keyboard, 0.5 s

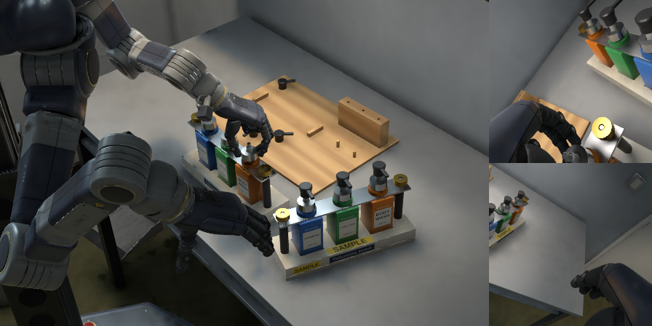R -90 776 763, 0 100 0, 92 0 38, 96, tips 15 -12 123, 21 106 124, 4 106 125, -13 107 122, -28 104 102. L -61 1000 1281, 0 100 0, -99 0 -12, 30, tips 15 -22 124, 24 -68 125, 6 -66 125, -10 -40 66, -22 -39 59. Base. Camera 1160, -5 63 78, 100 7 0

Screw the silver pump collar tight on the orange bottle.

L> a1 f1 e45 x17 thumb 1 -9 -2 index 0 5 -1 middle 0 4 -1 ring 0 0 -5 little 1 0 -3
